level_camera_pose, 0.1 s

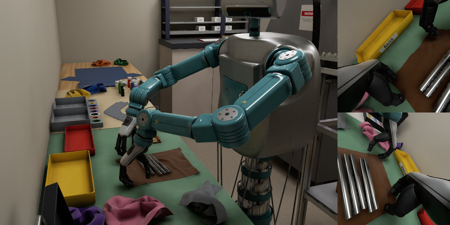R -159 548 1206, 2 100 4, -56 5 -83, 32, tips 15 24 124, 21 70 125, 4 73 125. L -104 565 1017, 29 95 7, 93 -30 19, 45, tips 15 -17 124, 21 -77 126, 4 -77 125. Base. Camera 589, 0 31 95, 100 0 0
R460637552502600504444505417032t500500500i500500500m500500500 L474641504529595507593470519045t500500500i500500500m500500500 B500500500

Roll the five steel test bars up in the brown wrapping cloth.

R461637554501600502458502409029t500502500i500497499m500498500 L474642504530595506593469520049i499495501
